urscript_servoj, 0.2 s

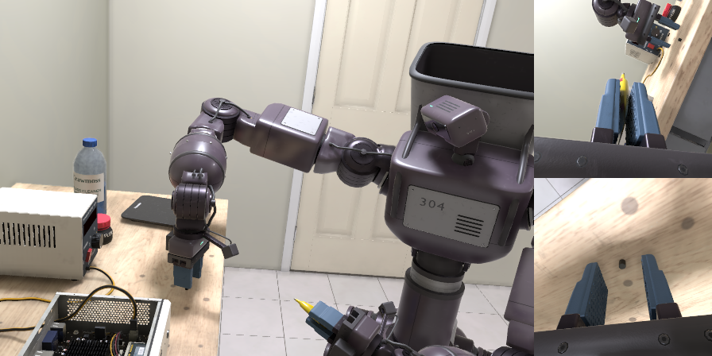R joints 66 99 -56 108 -84 74 -70, 582 -470 934, 0 1 -100, 99 13 0, 36. L joints 56 5 -22 84 -69 55 -155, 627 -164 982, -13 -96 25, -17 -23 -96, 10. Torso joints 156. Camera 1403 36 1516, -87 -37 -34, -42 90 10
servoj([1.1530, 1.7349, -0.9859, 1.8791, -1.4613, 1.2884, -1.2286]) # right
rq_move(157) # right
servoj([0.9757, 0.0830, -0.3869, 1.4686, -1.1985, 0.9622, -2.7134]) # left
rq_move(227) # left
set_torso([0.156])

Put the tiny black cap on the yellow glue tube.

servoj([1.1306, 1.7247, -0.9963, 1.8751, -1.4802, 1.2586, -1.2282]) # right
rq_move(189) # right
rq_move(228) # left
